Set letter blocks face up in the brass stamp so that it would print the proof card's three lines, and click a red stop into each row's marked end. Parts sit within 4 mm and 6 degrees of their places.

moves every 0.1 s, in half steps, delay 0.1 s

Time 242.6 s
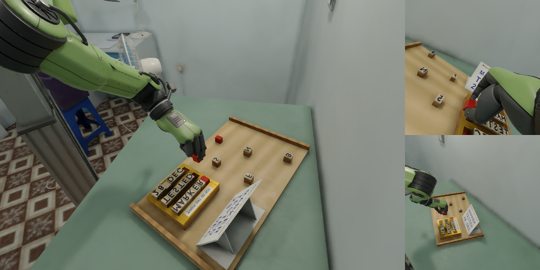C540 R485616357514598490576483437007t515531624i515563625m506544563r490542556e438519333

R487518470499498505500m500501499r500501500e527476507
R491510484500498504500e511490503
Re497498499
R497500499e496502498
Re497504499
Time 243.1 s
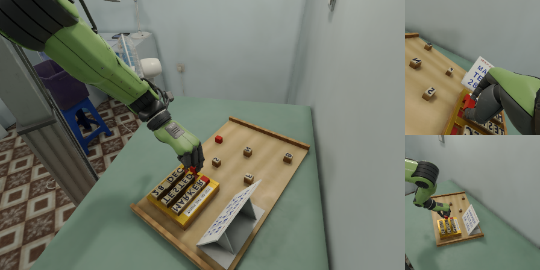C540 R483619353511599490577485438008t515531624i515563625m507545563r490543556e441516334

hold
hold
R500508500499498503500
R500518500500498504500
R499520498500498504500
R499516498
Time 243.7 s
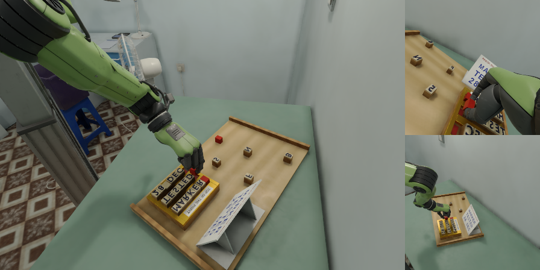C540 R483621353509599490578487439008t515531624i515563625m507545563r490543556e433522332

R503512501499500503500
R501510502
hold
R497500502
R496502505500500500500
